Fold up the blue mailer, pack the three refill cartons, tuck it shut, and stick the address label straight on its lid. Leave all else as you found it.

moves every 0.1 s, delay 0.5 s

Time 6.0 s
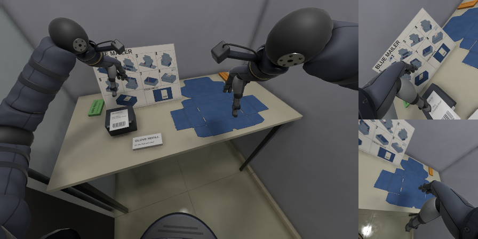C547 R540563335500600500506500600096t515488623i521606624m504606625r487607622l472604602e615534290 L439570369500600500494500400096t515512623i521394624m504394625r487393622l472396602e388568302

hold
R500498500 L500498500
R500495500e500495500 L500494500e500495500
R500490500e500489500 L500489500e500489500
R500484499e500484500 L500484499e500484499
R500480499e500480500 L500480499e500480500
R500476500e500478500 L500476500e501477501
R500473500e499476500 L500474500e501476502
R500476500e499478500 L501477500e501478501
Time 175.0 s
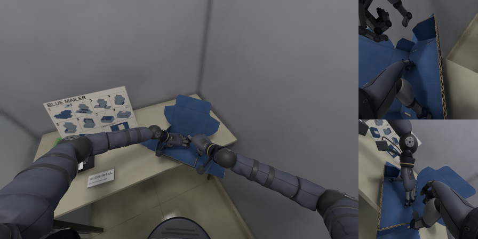C547 R518648345484592535444462574032t516515608i516579608m506543574r490540566l479539559e608606270 L495674359499598518400501492096t515526615i521380615m504380616r488380613l472383593e413592309

R499512500
R500514503
R502513506
R504510509
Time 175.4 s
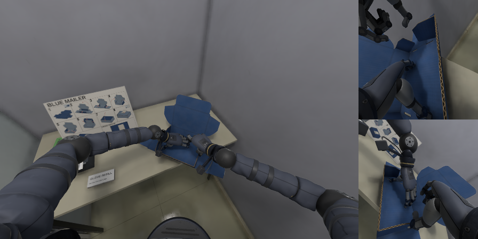C547 R518648345484592535444462574032t516515608i516579608m506543574r490540566l479539559e608606270 L495674359500598518400501492096t515526615i521380616m504380617r488380613l472383593e413592309

R505510510
R504509510 Lm500500501
R503508508t502499500
R503507506
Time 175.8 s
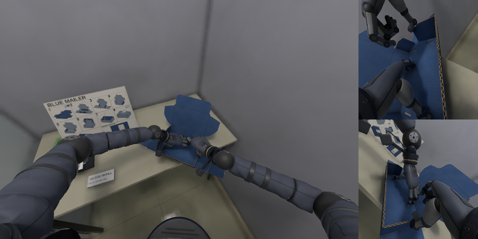C547 R517653346484592535443462573031t515515608i516579608m506543574r490540566l479539559e607607269 L495674359500598518400501492096t515526615i521381615m504380617r488380613l472383593e413592309

R501505504500500500500t502499500
R500502501t502499500
R499498498 Li500500501
R498495496
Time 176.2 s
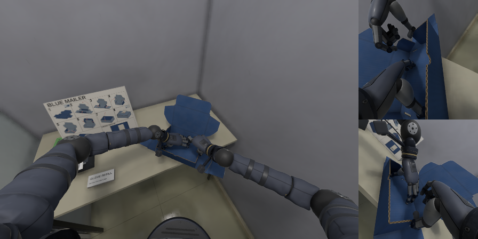C547 R519656350484592535443462573031t515516608i516579608m506543574r490540566l479539559e606607270 L495674359500598518400501492096t515526615i521381615m504380617r488380613l472383593e413592309

R497492495t503498500
R498490496t502498500
R500486500501501499500t501499500 Lt502498501i500501500
R504484507503502496500t499501500
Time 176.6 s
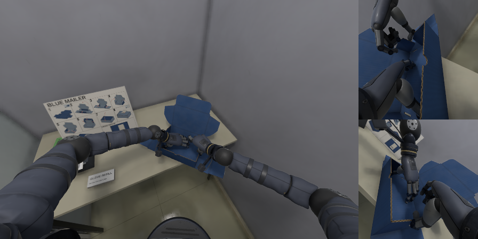C547 R520657351484592535443463573031t515516607i516579608m506543574r490540566l479539559e606607271 L495674359500598518400501492096t515526615i521381615m504380617r488380613l472383593e413592308

R509488517507505491500t498501500 Lm500500499
R513493526510507487500
R515497528511507485500e489505509
R514501524510507487500e489505507 Li500501500
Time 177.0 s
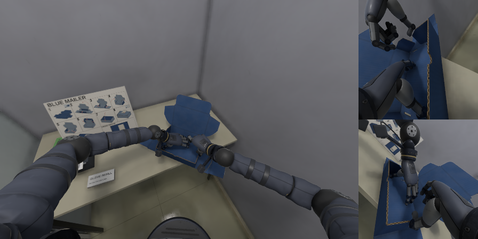C547 R519654349484592535443462573032t518514608i516579608m506543574r490540566l479539559e607607271 L495674359500598518400501492096t515526615i521380616m504380617r488380613l472383593e413592309

R507508514506504492500
R502514505503502496500 Lm500500501
R499514498
R497511493
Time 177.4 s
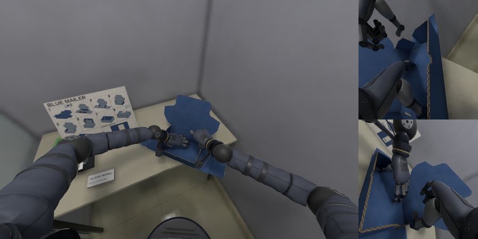C547 R524649357501589546443463573032t516515608i516579608m506543574r490540566l479539559e605607272 L494674359500598518400501492096t515526615i521380616m504380616r488380613l472383593e413592309

R496510491
R496510491 Li500501501
R497510492
R497509494
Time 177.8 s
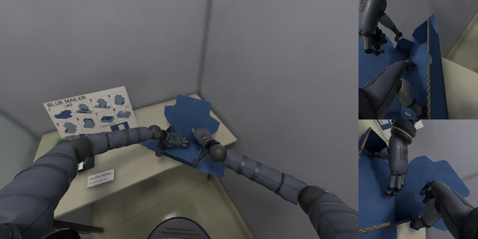C547 R527652362513584553443463573032t516515608i516579608m506543574r490540566l479539559e601610274 L495674359499598518400501492096t515526615i521380615m504380616r488380613l472383593e413592309

R499506497 Lt503498502
Rt501500501 Lm501501501
R501500503
R502497505 Lt503497501
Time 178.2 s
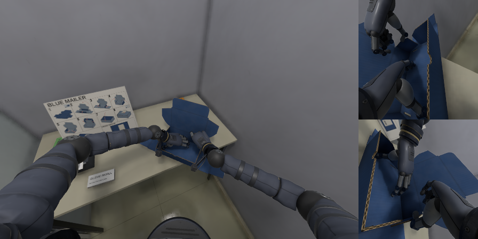C547 R525656358513584553443463573031t515515607i516579608m506543574r490540566l479539559e600612271 L495674359500598518400501492096t515526615i521381615m504380617r488380613l472383593e413592309

R503494507 Lt502497501
R503491507 Lm501500500
R503487504500499501500 Lt502497501
R505485498499498502500
